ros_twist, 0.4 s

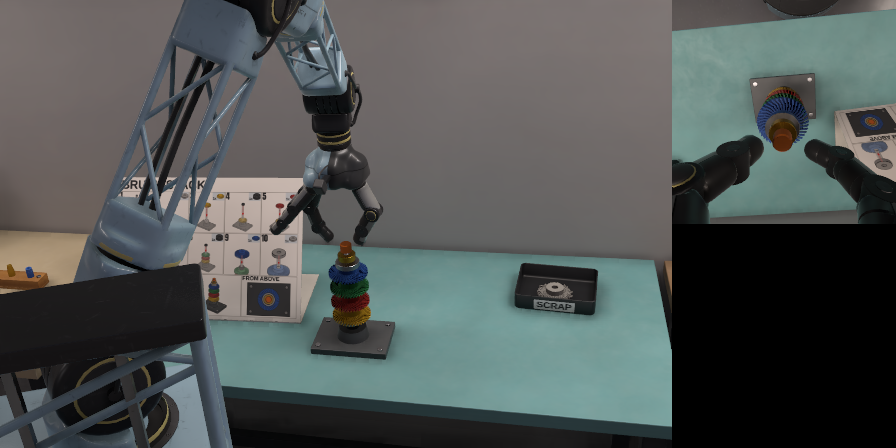R 522 -386 248, 0 -1 -100, 52 85 -1, 39, tips 0 -32 176, 30 122 159, 0 30 178, -30 124 157. Camera -808 -192 975, 88 -12 -47, -18 -98 -8

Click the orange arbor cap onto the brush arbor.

twist: {linear: {x: -0.046, y: 0.016, z: 0.128}, angular: {x: 0.00, y: 0.00, z: 0.00}}
gripper: {position: 0.073}
thumb: {thumb_x: 0.000, thumb_y: -0.035, thumb_z: 0.000}
index: {index_x: 0.000, index_y: 0.002, index_z: -0.004}
middle: {middle_x: 0.000, middle_y: 0.035, middle_z: 0.000}
ring: {ring_x: 0.000, ring_y: 0.000, ring_z: 0.000}
